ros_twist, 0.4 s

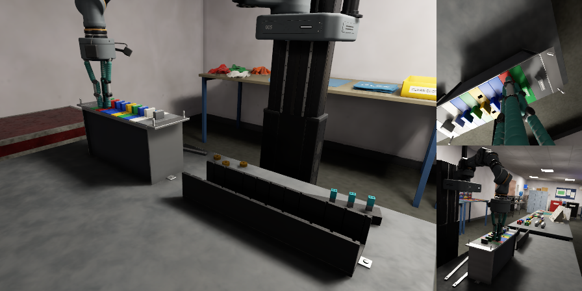R 585 -373 203, 0 0 -100, 25 -97 0, 14. Base. Camera 1069 476 408, -74 -57 -36, -62 79 2

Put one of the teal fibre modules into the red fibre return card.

twist: {linear: {x: 0.000, y: 0.000, z: 0.001}, angular: {x: 0.00, y: 0.00, z: 0.00}}
gripper: {position: 0.004}
cmd_vel: {linear: {x: 0.000, y: 0.000}, angular: {z: 0.000}}
